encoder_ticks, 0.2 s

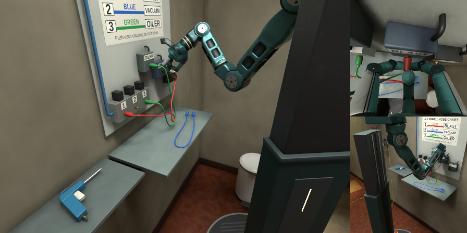R joints -42 26 114 47 -98 109, 383 409 261, 31 45 -84, 63 -75 -17, 19, tips 0 -20 147, 11 6 147, 18 -11 99. Torso joints 820. Base. Camera -584 418 502, 89 -3 -45, -5 -100 -2
1567,2342,3350,2585,935,3284,19,0,-20,147,11,6,147,18,-11,99,820,0,0,2048

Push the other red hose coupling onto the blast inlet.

1569,2343,3346,2585,936,3280,19,0,-35,148,20,11,145,19,-10,99,820,0,0,2048
